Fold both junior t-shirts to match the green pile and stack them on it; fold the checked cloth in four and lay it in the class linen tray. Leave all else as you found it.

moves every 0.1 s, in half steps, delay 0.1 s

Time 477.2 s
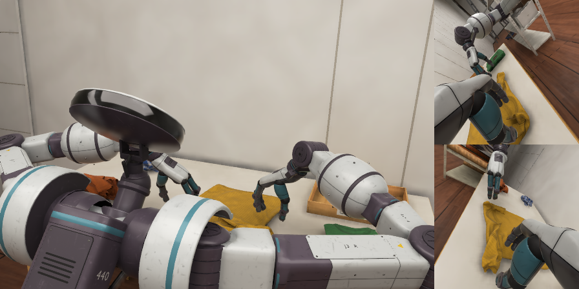C517 R549646550500600500430500571072t521512653i530604654m506604654e615614433 L471643562506597523404500528066t521486653i530399655m506398654e332607566

R495494547497490503500t500488500i500511500m500511500 L531490513494506502500t500511500i500489500m500489500
R491496564497490503500t500488500i500511500m500511500e490498573 L540492518494506502500t500512500i500489500m500489500e543492526
R489496575496490501500t500488500i500511500m500511500 L546494523496504501500t500512500i500489500m500489500e547488526
R485496581496490501500t501491500i500506500m500509500 L549494526498504501500t500512500i500491500m500489500
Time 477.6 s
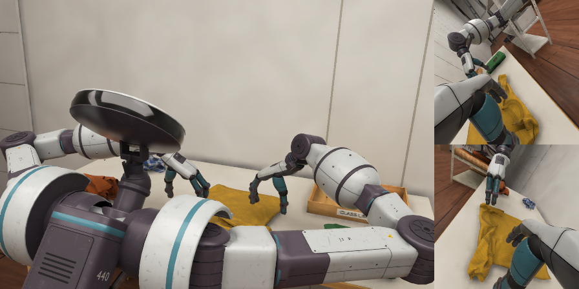C517 R547644561498600497425500566101t521497653i530619655m506618654e614614445 L478641565506598519405499532094t521500653i530384655m506385654e339606571

R481496587499490503500i500505500m500506500 L554494526498504501500i500493500m500491500
R480500590497490503500 L555496530498504501500i500495500m500495500
R478498591496490501500 L556496531499504498500
R474498586498490501500e461496591 L553498530499504498500
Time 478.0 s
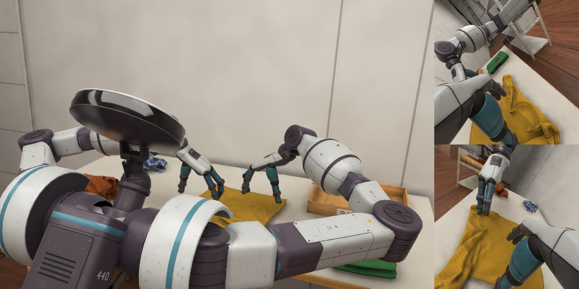C517 R543644580496600494420500559115t522490653i530626655m506626654e608615466 L490640571505598517406499535114t521509653i530374655m506375654e352605577

R472498580500490500500e460492583 L550498527500504500500
R473500571500490500500e460494577 L545500525500504500500
R472504563500490500500e459498570 L543504526
R469514558500490500500e460506561 L539516527502502499500
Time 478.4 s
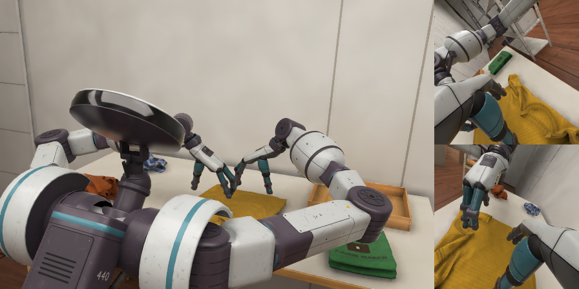C517 R537644597495600492415501553115t522490653i530626655m506626654e599614485 L500640577506599516407499538115t521509653i530374655m506375654e363606581

R466522555500490500500e459506560 L538526526502504499500
R464530551500490500500e460510555 L534534525
R465530546500492500500e461510548 L531536524501502497500
R473526535500494500500 L523528519501502497500
